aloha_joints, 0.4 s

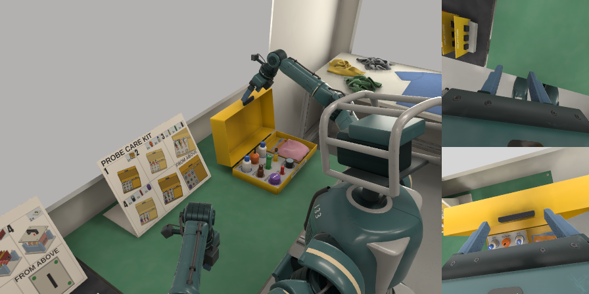R joints 109 46 -87 42 88 -80 -5, 650 -483 1101, 51 -1 -86, 1 -100 2, 105. L joints 121 72 -106 132 106 -94 64, 323 272 972, 1 0 -100, 9 -100 0, 49. Torso joints 322. Base. Camera -57 705 1753, 49 -67 -56, -81 -59 0
[2.117, 1.257, -1.845, 2.301, 1.846, -1.640, 1.118, 0.44, 1.904, 0.809, -1.517, 0.740, 1.534, -1.401, -0.088, 0.96, 0.322, 0.000, 0.000, 0.000]

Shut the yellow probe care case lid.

[2.117, 1.257, -1.845, 2.301, 1.846, -1.640, 1.118, 0.44, 1.862, 0.786, -1.510, 0.701, 1.531, -1.364, -0.103, 0.93, 0.322, 0.000, 0.000, 0.000]
